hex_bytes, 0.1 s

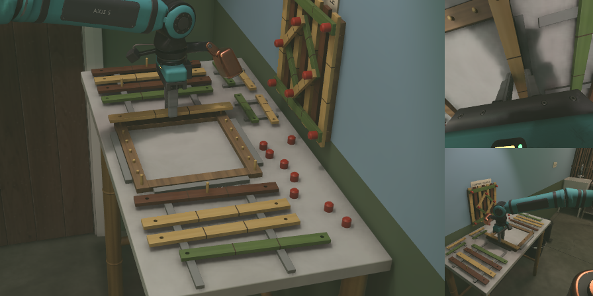R -87 813 1510, 0 100 0, -28 0 96, 25. Camera 853, 2 52 85, 100 -4 0

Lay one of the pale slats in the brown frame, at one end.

7FE7FE823800800800FEF
